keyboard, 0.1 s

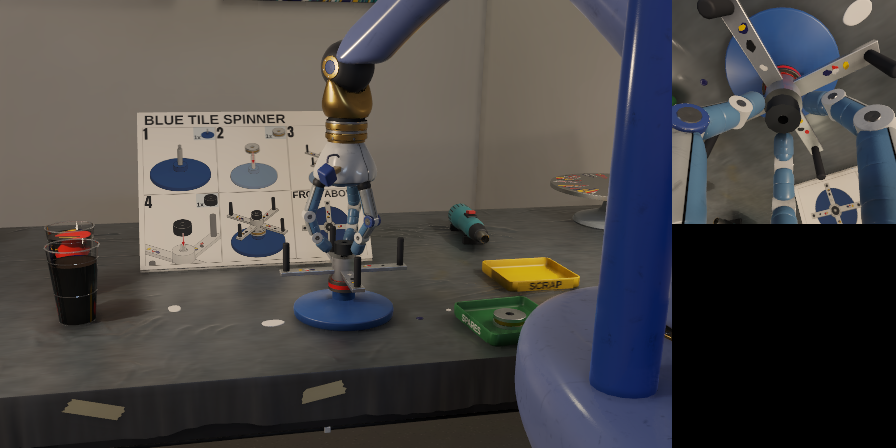R 14 283 1025, -1 100 1, -69 -1 73, 36, tips 0 -26 146, 23 13 147, -23 13 146. Base. Camera 395, 0 24 97, 100 -1 0

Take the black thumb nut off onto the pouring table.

> e11 x1
